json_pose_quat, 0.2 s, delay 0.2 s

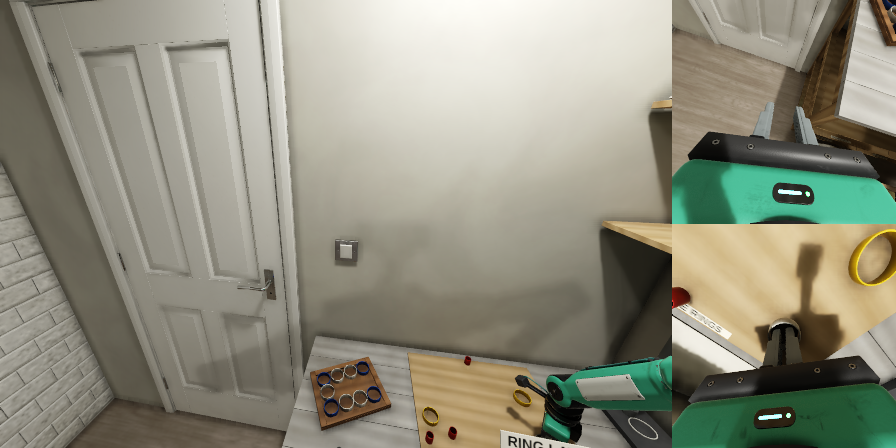R 271 -749 790, -1 0 -100, 34 -94 0, 7. L 435 188 863, 63 -27 -73, -40 -91 -1, 30. Base. Camera 139 -40 1604, 85 -38 -35, -41 -91 0
{"right": {"position": [0.271, -0.749, 0.790], "rotation": [0.000, -0.985, -0.175, 0.005], "gripper": 0.007}, "left": {"position": [0.435, 0.188, 0.863], "rotation": [0.070, 0.910, -0.194, 0.360], "gripper": 0.030}, "base": [0.000, 0.000, 0.000]}

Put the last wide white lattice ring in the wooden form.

{"right": {"position": [0.271, -0.749, 0.785], "rotation": [0.001, -0.985, -0.175, 0.006], "gripper": 0.026}, "left": {"position": [0.434, 0.189, 0.863], "rotation": [0.070, 0.909, -0.194, 0.361]}}
